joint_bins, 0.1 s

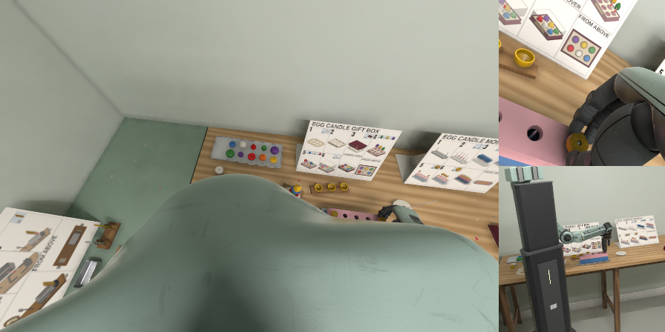R joints 103 33 66 35 -86 -68, 57 -629 904, 0 1 -100, 84 -55 0, 17, tips 18 37 148, 31 73 149, 8 73 148, -13 48 76. Torso joints 725. Base. Camera 90 -15 1684, 43 -10 -90, -23 -97 0

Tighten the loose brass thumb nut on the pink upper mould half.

124 119 143 114 138 160 5 128 128 128 128 128 128 128 128 128 128 128 127 128 128 128 128
